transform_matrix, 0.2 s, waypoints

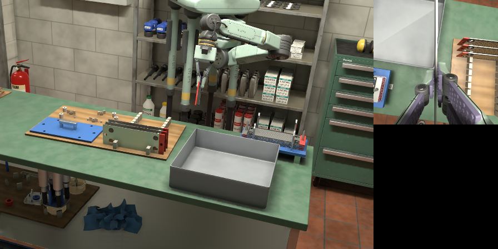R 621 -308 279, 32 -23 -92, -51 -86 4, 3. Base. Camera 2142 -1042 870, -83 37 -42, 38 92 7
matrix: 0.801 -0.506 0.320 0.621 -0.453 -0.862 -0.228 -0.308 0.391 0.038 -0.919 0.279; gripper: 0.003
base: 0.000 0.000 0.000

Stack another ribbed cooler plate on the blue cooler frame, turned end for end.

matrix: 0.583 -0.708 0.399 0.655 -0.650 -0.701 -0.293 -0.272 0.487 -0.088 -0.869 0.292; gripper: 0.000
